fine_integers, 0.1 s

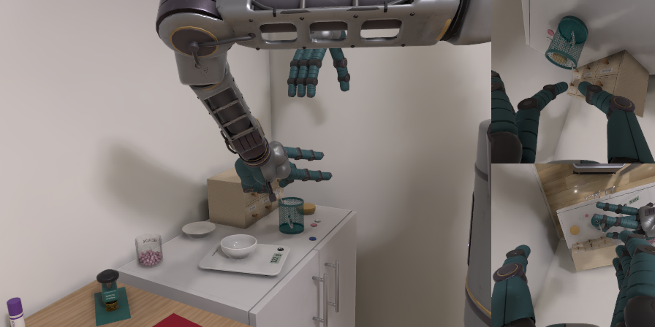R 737 -258 447, 0 0 -100, 0 100 0, 202, tips 0 -119 232, 37 116 235, 0 116 235, -37 116 235. L 780 -55 153, 38 -70 -60, 69 65 -32, 23, tips 0 27 232, 37 -161 209, 0 -24 235, -37 -161 209. Camera -86 882 525, 71 -67 -23, -69 -72 -4
73738,-25782,44722,16,-31406,26,20170,0,-11905,23207,3685,11636,23472,0,11636,23472,-3685,11636,23472,78040,-5471,15341,7609,22120,-7902,2306,0,2713,23189,3685,-16112,20948,0,-2422,23451,-3685,-16111,20949

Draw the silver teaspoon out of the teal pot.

73724,-25803,44726,9,-31411,13,20170,0,-11900,23209,3685,11633,23474,0,11633,23473,-3685,11633,23473,78200,-6410,13634,7567,22273,-7837,2332,0,2702,23197,3685,-16501,20574,0,-2464,23465,-3685,-16500,20574
